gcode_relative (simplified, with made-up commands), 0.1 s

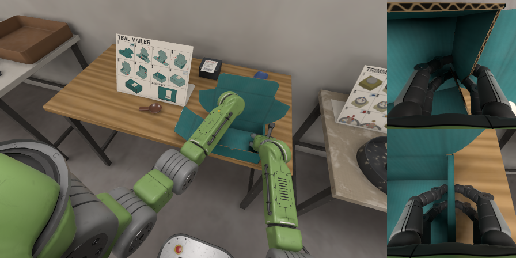R 625 -123 813, 71 3 -71, 6 -100 1, 7, tips 18 -12 144, 18 11 144, -18 11 144, -18 -11 144. L 591 103 796, 8 25 -96, 2 97 26, 0, tips 18 9 147, 18 -4 144, -18 -3 144, -18 10 147. Base. Camera 97 22 1501, 57 19 -80, 31 -95 0

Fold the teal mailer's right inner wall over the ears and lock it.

T1 G91 G1 X0.0 Y0.0 Z-2.8 A0.2 B-0.5 C0.0 S0.0
